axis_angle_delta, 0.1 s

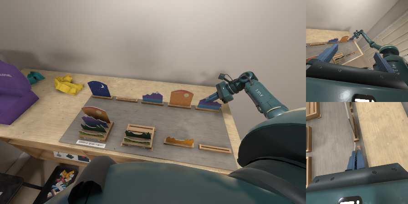R 452 -492 92, 32 56 -77, 87 -49 0, 2. L 398 178 524, 11 -94 -32, -88 -24 40, 110. Base. Head -21 47. Camera 104 -28 604, 64 -24 -73, -35 -94 0

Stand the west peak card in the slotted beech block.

right position: 0.0 0.0 0.6; rotation: -0.98 -0.21 -0.06 0.1; gripper: 0.0
base: 0.0 0.0 0.0
head: 0.1 -0.2
